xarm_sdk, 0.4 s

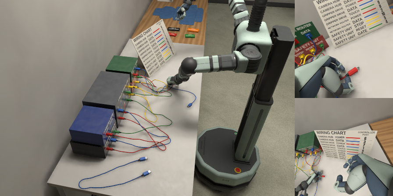R 481 -318 1156, -9 84 -53, 65 -35 -68, 14, tips 14 20 91, 14 58 91, 6 36 62, -8 34 55. L 467 -27 812, -11 -44 -89, -98 22 1, 12, tips 14 -22 91, 15 -57 92, 5 -36 62, -8 -34 55. Base. Camera 325 1371 1867, 18 -74 -65, -97 -22 -1
right.set_servo_cartesian([481.4, -318.5, 1155.9, -128.0, -30.9, 28.3])
right.set_gripper_position(152)
right.move_thumb(14.2, 20.5, 90.9)
right.move_index(14.1, 58.5, 91.5)
right.move_middle(5.6, 36.5, 61.8)
right.move_ring(-8.4, 33.6, 55.4)
left.set_servo_cartesian([467.0, -26.7, 811.6, 179.3, -27.0, -102.5])
left.set_gripper_position(130)
left.move_thumb(14.5, -21.6, 90.8)
left.move_index(14.5, -56.6, 91.8)
left.move_middle(5.2, -36.4, 62.4)
left.move_ring(-8.2, -33.8, 55.4)
base.move(0.0, 0.0, 0.0)

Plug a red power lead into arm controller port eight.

right.set_servo_cartesian([481.1, -318.0, 1156.2, -128.1, -30.9, 28.3])
right.set_gripper_position(153)
right.move_thumb(14.2, 20.4, 90.9)
right.move_index(13.7, 59.2, 91.5)
right.move_middle(5.6, 36.4, 61.9)
right.move_ring(-8.4, 33.4, 55.3)
left.set_servo_cartesian([466.6, -25.9, 798.1, 179.4, -27.0, -102.5])
left.move_thumb(14.9, -21.8, 91.1)
left.move_index(14.2, -56.2, 91.6)
left.move_middle(4.5, -36.4, 62.6)
left.move_ring(-8.2, -34.1, 55.9)
base.move(0.0, 0.1, 0.0)
